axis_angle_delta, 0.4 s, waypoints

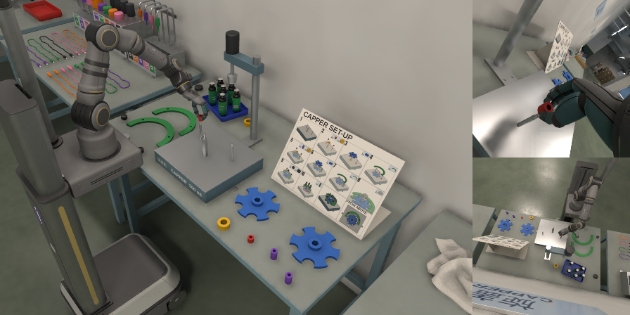R 453 -102 173, 2 -10 -99, 18 -98 10, 14, tips 13 26 104, 21 53 105, 5 53 105. Base. Camera -375 -1205 1082, 53 57 -63, 74 -68 1

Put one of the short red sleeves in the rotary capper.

position: -0.3 0.3 -3.8; rotation: 0.71 -0.71 0.04 1.0; gripper: 0.0; thumb: 0.2 1.6 -0.6; index: -0.2 -0.9 -0.3; middle: 0.0 -0.8 -0.3
base: 0.0 0.0 0.0
